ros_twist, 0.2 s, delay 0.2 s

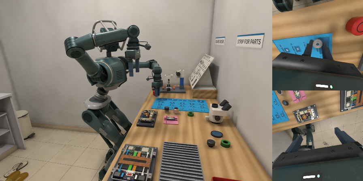R 337 -343 332, 0 0 -100, 0 -100 0, 110. L 395 115 51, -1 0 -100, 37 93 0, 30. Base. Camera 584 -1167 484, -27 92 -29, 96 27 -5

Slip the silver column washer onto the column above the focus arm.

right_twist: {linear: {x: 0.000, y: 0.000, z: 0.000}, angular: {x: 0.00, y: 0.00, z: 0.00}}
right_gripper: {position: 0.110}
left_twist: {linear: {x: 0.000, y: 0.000, z: 0.000}, angular: {x: 0.00, y: 0.00, z: 0.00}}
left_gripper: {position: 0.000}
cmd_vel: {linear: {x: -0.004, y: -0.002}, angular: {z: 0.00}}
